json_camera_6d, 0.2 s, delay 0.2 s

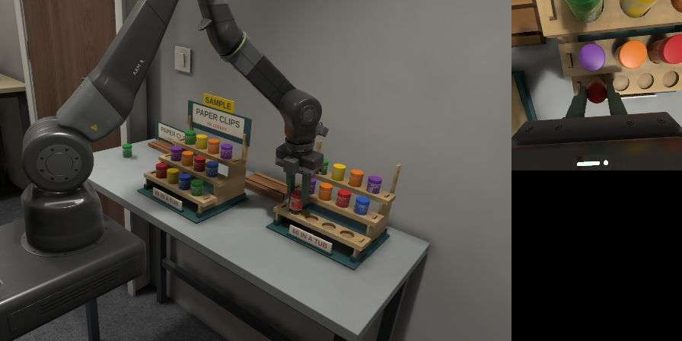R 107 56 1011, 2 86 50, 77 30 -56, 32. Base. Camera 1358, 9 -92 -38
{"arm": {"position": [0.107, 0.056, 1.011], "rotation": [0.636, -0.402, 0.659, 0.771, 0.305, -0.559], "gripper": 0.032}, "base": [0.000, 0.000, 0.000]}

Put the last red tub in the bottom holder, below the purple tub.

{"arm": {"position": [0.106, 0.064, 1.013], "rotation": [0.636, -0.402, 0.659, 0.772, 0.305, -0.558], "gripper": 0.028}, "base": [0.000, 0.000, 0.000]}
